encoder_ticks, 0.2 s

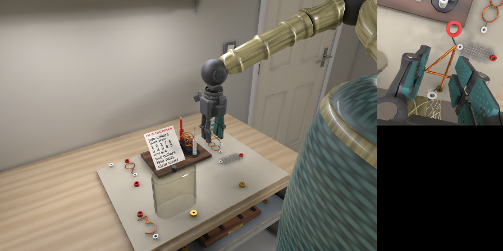R joints 119 21 63 114 -70 -66 73, 605 54 175, 0 0 -100, 16 -99 0, 40. Torso joints 678. Base. Camera -105 398 648, 82 -29 -49, -34 -94 -2
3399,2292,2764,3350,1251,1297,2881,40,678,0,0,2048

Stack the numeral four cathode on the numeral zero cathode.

3406,2280,2786,3293,1286,1262,2827,32,677,0,0,2048
